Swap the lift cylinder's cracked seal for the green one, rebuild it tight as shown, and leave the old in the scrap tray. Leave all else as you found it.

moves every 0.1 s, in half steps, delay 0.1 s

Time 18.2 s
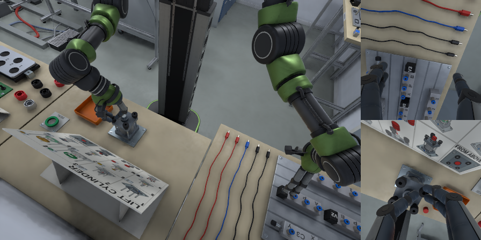C555 R454645351499600501400499502009t500488645i512513648m488514648e447587438 L609646308500600501535500594126t500575645i512426647m488426647e574570371

R500496502498648500500m500497499
R498504500498644500500m500497499
R498510496496624500500
R500518498496548500500
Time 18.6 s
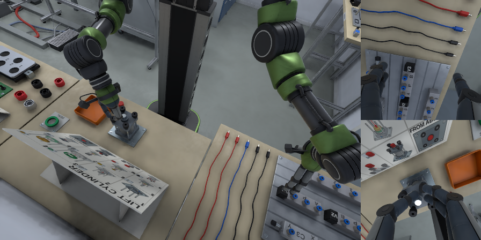C555 R454645351500600502438499578007t500488645i512512646m488513647e449590451 L609646309500600500535500594126t500575645i512426647m488426647e574570371

R500522500496464500500
R500518504498398500500
R498514506498366500500i500500501
R500512502498352498500
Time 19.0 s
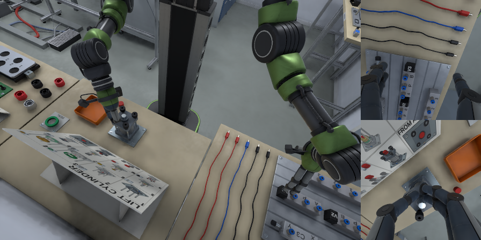C555 R455647351499600501439499579006t500488645i512511645m488512647e449590451 L609646308500600500535500594126t500575645i512426647m488426647e574570371

R500510500500348498500i500502503
R500510498500348498500
R500508496500350496500i500503504
R500498494500418496500i500505504
